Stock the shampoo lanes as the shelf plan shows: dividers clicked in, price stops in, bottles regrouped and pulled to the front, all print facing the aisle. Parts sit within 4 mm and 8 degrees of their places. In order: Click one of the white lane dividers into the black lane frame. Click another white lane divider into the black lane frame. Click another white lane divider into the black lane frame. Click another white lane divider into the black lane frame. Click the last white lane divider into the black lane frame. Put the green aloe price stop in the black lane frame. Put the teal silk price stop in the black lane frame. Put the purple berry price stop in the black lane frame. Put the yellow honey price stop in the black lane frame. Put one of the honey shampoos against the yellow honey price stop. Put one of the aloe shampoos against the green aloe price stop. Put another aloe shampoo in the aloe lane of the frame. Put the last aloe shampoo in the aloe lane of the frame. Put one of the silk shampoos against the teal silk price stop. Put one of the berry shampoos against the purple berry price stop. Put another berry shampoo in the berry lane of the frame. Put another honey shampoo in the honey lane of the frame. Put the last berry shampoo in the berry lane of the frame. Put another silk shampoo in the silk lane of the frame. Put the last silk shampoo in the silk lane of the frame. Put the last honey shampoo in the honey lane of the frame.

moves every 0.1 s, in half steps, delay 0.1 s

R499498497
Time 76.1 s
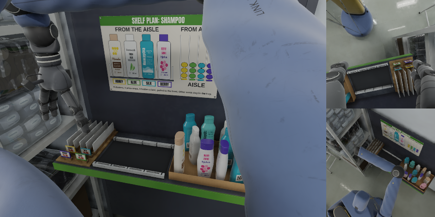C526 R419575387499600500414499551153t500408677i515590678m485590678e523483354

R499494497
R499488497e502492501
R502480497e503482502
R502470497e503474502
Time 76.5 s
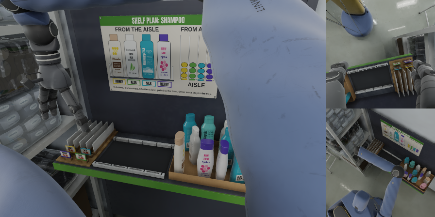C526 R419574387499600500414499551153t500408677i515590678m485590678e523482354

R499462497e502468501
R499454497e503460499
R499446497e501454498
R499448497e503456499
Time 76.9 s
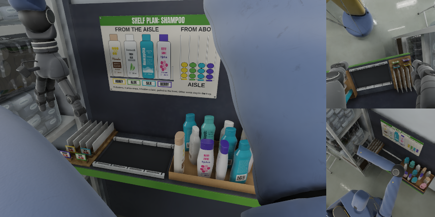C526 R419565387499600500414499551153t500408677i515590678m485590678e523474354

R500452496e503458499
R502456497e502462501
R501460498e503464502
R499460497e502462501
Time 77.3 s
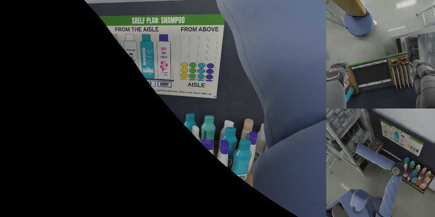C526 R419555387499600500414499551153t500408677i515590678m485590678e523465354

R499460497e502462501
R500456496e502462501
R500458496e503462502
R499456497e503460502
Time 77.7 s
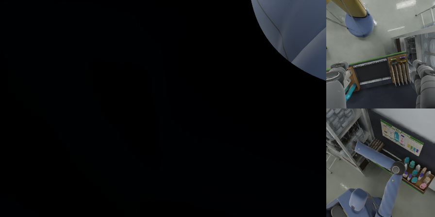C526 R419546387499600500414499551153t500408677i515590678m485590678e523456354

R501454498e502458501
R501458498e503460502
R500454496e503458499
R500456496e503460499
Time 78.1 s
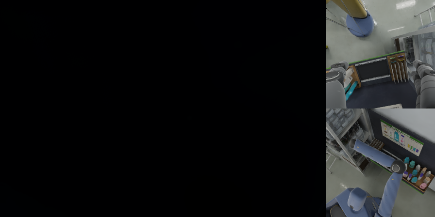C526 R419537387499600500414499551153t500408677i515590678m485590678e523446354

R500460496e503464502
R499456497e503462502
R499454497e502460501
R499458497e503462502
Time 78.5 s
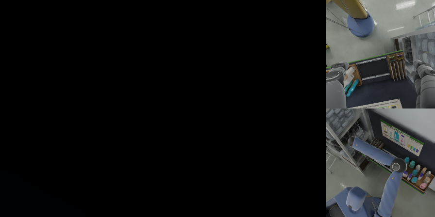C526 R419528387499600500414499551153t500408677i515590678m485590678e523437354

R500458496e503460502
R502454497e503458499
R501458498e503462499
R499460497e503466502
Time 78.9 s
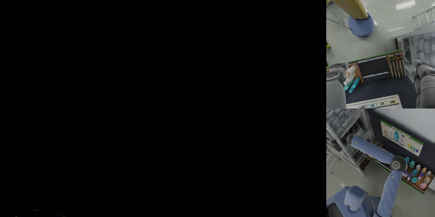C526 R419519387499600500414499551153t500408677i515590678m485590678e523428354

R500464496e502466504
R500470496e504468505
R499478497e502478504
R499488497
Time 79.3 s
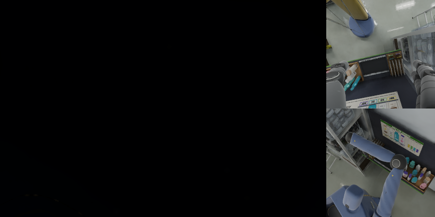C526 R419512387499600500414499551153t500408677i515590678m485590678e523420354

R500494496
hold
hold
hold
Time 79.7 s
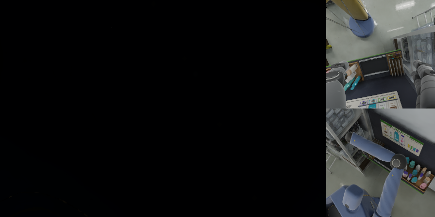C526 R419511387499600500414499551153t500408677i515590678m485590678e523419354

hold
R502498497
R505498496 B500501501
R508496495 B500503502
R509496496 B499503502
R511498497500502500500 B499504502
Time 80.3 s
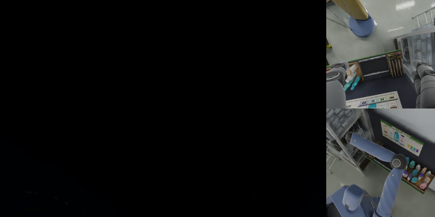C526 R419511387499600500414499551153t500408677i515590678m485590678e523419355

R516498493 B499505503
R518496495 B499506504
R520496494500502500500 B499507504
R522498495 B498507504
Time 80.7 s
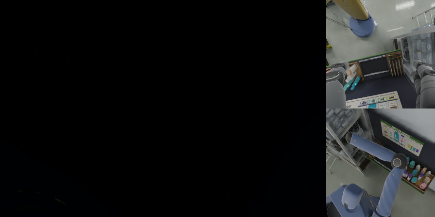C526 R419511387499600500414499551153t500408677i515590678m485590678e524419356

R525498494500502500500 B498508505
R529496492 B498509506
R530498493500502500500 B498510506
R532498494500504500500 B498511506
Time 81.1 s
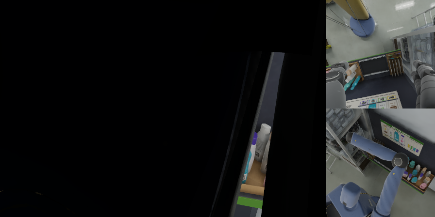C526 R420511387499600500414499551153t500408677i515590678m485590678e525420358

R534498495 B498511507
R535498494499502497500e534494495 B498512507
R538498493499504497500e535492494 B498512507
R538496493e541498495 B497513508
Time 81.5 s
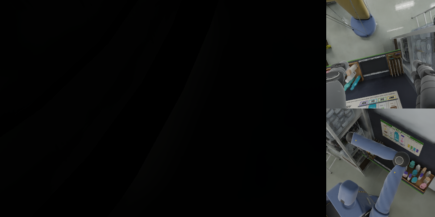C526 R420512387499600500414499551153t500408677i515590678m485590678e525420361

R541498491500502500500e545502495 B497514509
R543496492500504500500e548500492 B497514509
R545498493500504500500 B497514509
R548498492500504500500 B497515509
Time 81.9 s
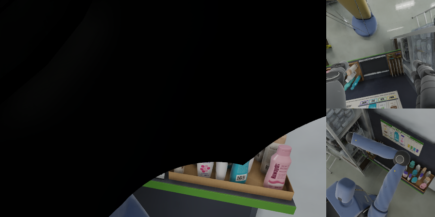C526 R420511386499600501414499551153t500408677i515590678m485590678e526419363

R548498492 B497516509
R545498493498504499500e546498491 B497516510
R545498493498504499500 B497516510
R548498492499504497500 B497516510
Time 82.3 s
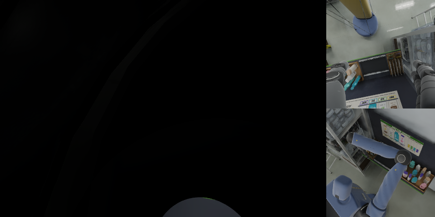C526 R420511387498600500414498551153t500408677i515590678m485590678e527419365

R550498491501504498500 B497517510
R550498491500504500500e553502486 B497517510
R550498491498504499500e553498484 B497517510
R550498491498504499500e550500484 B496517510
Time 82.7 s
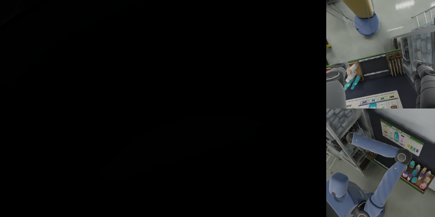C526 R420511387499600501414498551153t500408677i515590678m485590678e527419367

R549498493500504500500e552502485 B496517510
R549498490500504500500e552504485 B497517511
R550498491498504499500e548502483 B497517511
R549498493498506499500 B497517510
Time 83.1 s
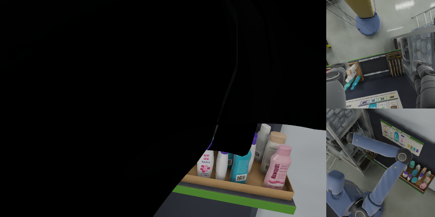C526 R420511386498600501414498551153t500408677i515590678m485590678e527419368

R548498492 B497516510
R548498492501504498500 B496516510
R545498493501504498500e546498479 B496516510
R543498492500504500500e547498478 B497516510
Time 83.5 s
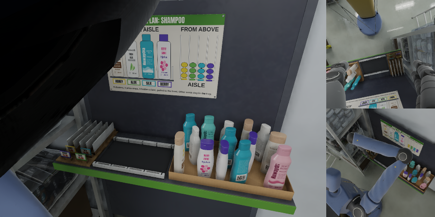C526 R421511386499600501414499551153t500408677i515590678m485590678e528420369

R543498492498504499500e546502479 B497516510
R544498494498504499500e545504481 B497515509
R541498495e543504480 B497515509
R542498493501504498500e543502480 B497515509
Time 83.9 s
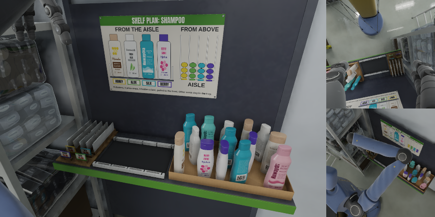C526 R420511386499600500414499551153t500408677i515590678m485590678e527419368

R538498493e541502481 B498514508
R536496492500504500500e541504481 B498513508
R535500494e541506481 B497512508
R534500495498502499500e535504482 B497512507
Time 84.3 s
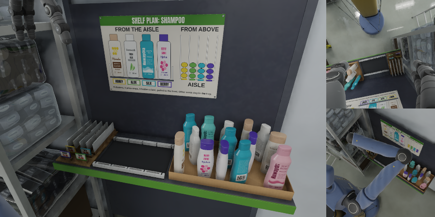C526 R420511386499600501414498551153t500408677i515590678m485590678e527419368

R532498494498502499500e533502481 B498511506
R528496494501504498500 B498511506
R527498495 B498510506
R522498495500502500500 B498509506
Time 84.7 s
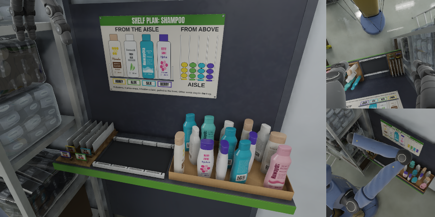C526 R421511386499600501414499551153t500408677i515590678m485590678e527419367

R522498495 B499508506
R522498495498502499500 B499508505
R518498495e520498487 B498507504
R512498496500502500500e520496484 B499506503
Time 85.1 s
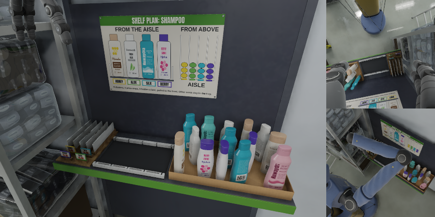C526 R420511387499600500414499551153t500408677i515590678m485590678e527420366

R510496495e517502487 B499505503
R509498496 B499504503
R507498497 B499503502
R506498499 B500502501
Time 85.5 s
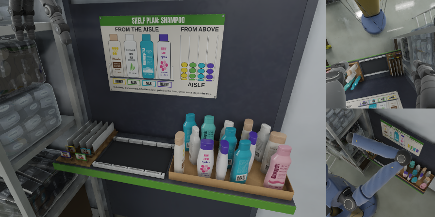C526 R420511386499600500414499551153t500408677i515590678m485590678e526420365

B500502501
R499498497
hold
hold
